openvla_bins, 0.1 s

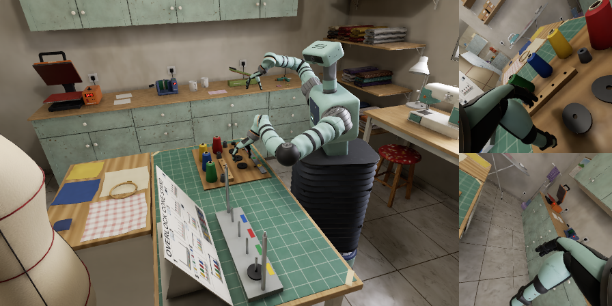R 160 -422 1721, 4 87 49, -89 -18 41, 81, tips 13 -10 103, 18 89 104, 3 90 105. L 64 25 1326, 4 88 47, 94 -19 27, 66, tips 12 0 104, 20 -78 105, 5 -79 105. Base. Camera 1607, -4 -88 -48

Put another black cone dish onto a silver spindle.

128 128 128 128 128 128 255 128 128 128 128 128 128 128 128 128 128 130 138 128 129 129 209 128 128 128 128 128 128 128 128 128 128 128 128
